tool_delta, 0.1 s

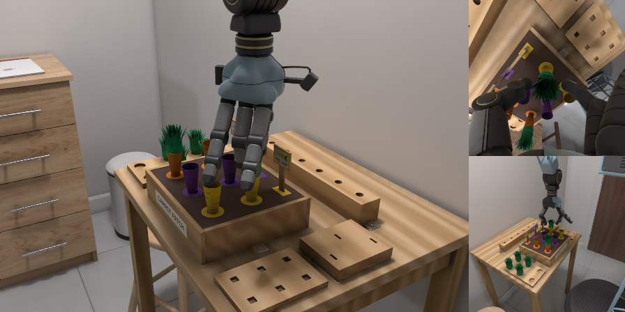R 30 315 695, 0 100 0, -34 0 -94, 52, tips 0 -39 176, 30 122 159, 0 37 178, -30 122 159. Camera 472, 0 42 91, 100 0 0

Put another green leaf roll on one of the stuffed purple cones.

R500500490500500500504t500499500i500503497m500501500r500504497
